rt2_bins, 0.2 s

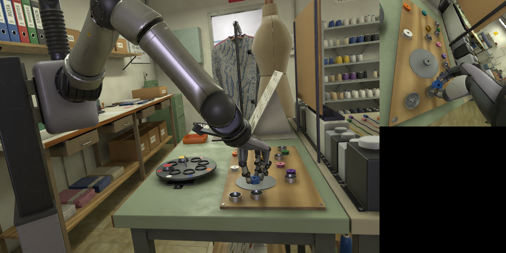R 341 -528 49, 0 1 -100, 100 0 0, 18, tips 13 24 105, 20 54 105, 5 54 105, -9 36 47. Base. Camera -76 -975 304, 49 85 -20, 85 -52 -11

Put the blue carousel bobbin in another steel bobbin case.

0 126 126 127 128 128 124 246 128 128 128 128 128 128 128 128 128 128 128 128 128 128 128
